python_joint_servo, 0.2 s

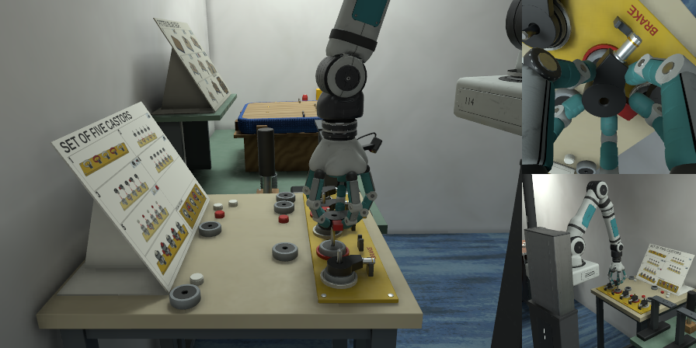R joints 0 30 131 1 19 -65, 440 5 85, 0 0 -100, 43 90 0, 43, tips 0 -31 145, 29 -5 145, 18 22 144, -17 24 145, -29 -10 145. Torso joints 752. Base. Camera 662 682 399, -12 -94 -31, -99 13 -4
arm.servo_j([-0.007, 0.518, 2.288, 0.017, 0.335, -1.130])
arm.gripper.move(0.043)
arm.move_thumb(0.000, -0.031, 0.145)
arm.move_index(0.029, -0.005, 0.145)
arm.move_middle(0.018, 0.022, 0.144)
arm.move_ring(-0.017, 0.024, 0.145)
arm.move_little(-0.029, -0.010, 0.145)
torso.move(0.752)
base.move(0.000, 0.000, 0.000)

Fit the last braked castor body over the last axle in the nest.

arm.servo_j([-0.012, 0.529, 2.285, -0.012, 0.325, -1.107])
arm.gripper.move(0.028)
arm.move_thumb(0.000, -0.025, 0.143)
arm.move_index(0.020, -0.013, 0.143)
arm.move_middle(0.010, 0.024, 0.143)
arm.move_ring(-0.012, 0.016, 0.141)
arm.move_little(-0.020, -0.003, 0.141)
